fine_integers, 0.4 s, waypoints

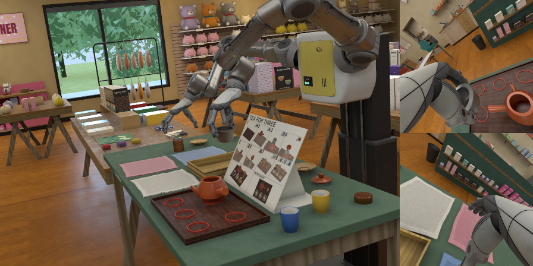R 578 -437 189, 0 0 -100, 99 -15 0, 104, tips 7 -23 126, 25 125 126, 7 126 127, -12 127 124. L 610 128 278, 3 9 -100, -93 -35 -6, 50, tips 13 -19 134, 26 -84 135, 8 -87 135, -11 -47 60. Base. Camera 1173 1424 593, -34 -92 -21, -92 37 -11
57813,-43663,18887,23777,20517,2,10370,721,-2330,12643,2514,12520,12631,653,12562,12724,-1168,12686,12353,60998,12782,27793,-25146,17309,433,5020,1342,-1899,13372,2574,-8362,13523,779,-8717,13488,-1068,-4708,6006,0,0,0

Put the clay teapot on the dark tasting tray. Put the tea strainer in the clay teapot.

55423,-52398,18887,25080,18975,7,10370,739,-2512,12594,2515,12574,12669,645,12634,12730,-1173,12683,12357,62120,10185,25793,-24501,17768,553,3566,937,-2886,13208,2474,-8081,13484,750,-8121,13355,-1067,-4716,6009,-75,76,2
